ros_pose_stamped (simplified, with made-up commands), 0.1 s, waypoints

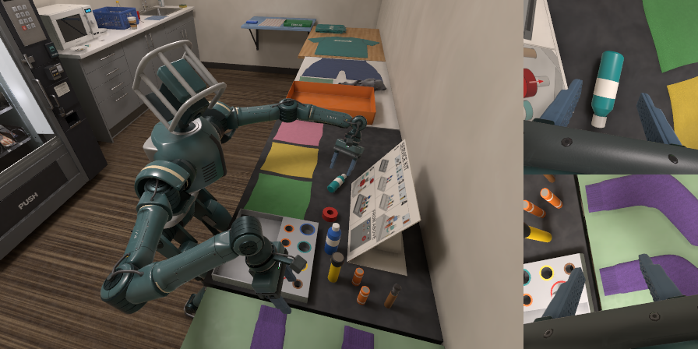R 473 -428 225, 43 2 -90, 1 -100 -1, 68. L 590 247 87, -20 -40 -90, -89 45 0, 69. Base. Camera 505 -765 863, -20 74 -64, 97 24 -2
right_pose: {position: {x: 0.4735, y: -0.4281, z: 0.2255}, orientation: {x: -0.975, y: -0.005, z: -0.220, w: 0.007}}
right_gripper: {position: 0.0680}
left_pose: {position: {x: 0.5904, y: 0.2469, z: 0.0874}, orientation: {x: 0.512, y: -0.828, z: 0.119, w: 0.195}}
left_gripper: {position: 0.0690}
base: {forward: 0.0000, left: 0.0000, turn_left: 0.000}

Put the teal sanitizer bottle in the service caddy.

right_pose: {position: {x: 0.4741, y: -0.4276, z: 0.2253}, orientation: {x: -0.975, y: -0.010, z: -0.221, w: 0.005}}
left_pose: {position: {x: 0.5905, y: 0.2468, z: 0.0830}, orientation: {x: 0.512, y: -0.828, z: 0.119, w: 0.195}}
left_gripper: {position: 0.0682}
base: {forward: -0.0004, left: 0.0001, turn_left: 0.000}
